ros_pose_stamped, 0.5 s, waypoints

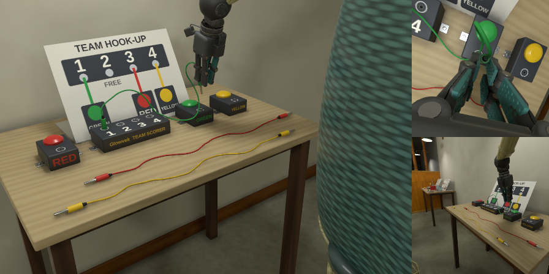R 723 -62 162, 30 -4 -95, 8 -99 7, 12. Camera -206 616 513, 73 -53 -43, -60 -80 -1
pose: {position: {x: 0.7233, y: -0.0618, z: 0.1621}, orientation: {x: 0.987, y: 0.044, z: 0.149, w: 0.028}}
gripper: {position: 0.0124}

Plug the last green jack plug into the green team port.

pose: {position: {x: 0.7267, y: -0.0624, z: 0.1389}, orientation: {x: 0.983, y: 0.000, z: 0.186, w: -0.006}}
gripper: {position: 0.0000}
